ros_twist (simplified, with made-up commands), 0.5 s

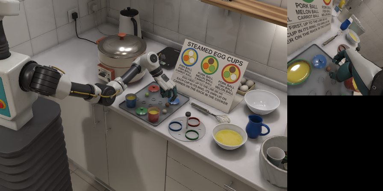R 546 -494 64, 0 0 -100, -13 -99 0, 33, tips 15 23 124, 24 71 126, 6 71 126, -10 40 66, -21 39 59. Base. Camera -952 -1046 1236, 73 34 -59, 42 -91 0

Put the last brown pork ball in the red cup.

twist: {linear: {x: 0.001, y: 0.002, z: -0.079}, angular: {x: 0.00, y: 0.00, z: 0.00}}
gripper: {position: 0.033}
thumb: {thumb_x: 0.000, thumb_y: 0.000, thumb_z: 0.000}
index: {index_x: 0.000, index_y: 0.000, index_z: 0.000}
middle: {middle_x: 0.000, middle_y: 0.000, middle_z: 0.000}
ring: {ring_x: 0.000, ring_y: 0.000, ring_z: 0.000}
little: {little_x: 0.000, little_y: 0.000, little_z: 0.000}
cmd_vel: {linear: {x: 0.000, y: 0.000}, angular: {z: 0.000}}
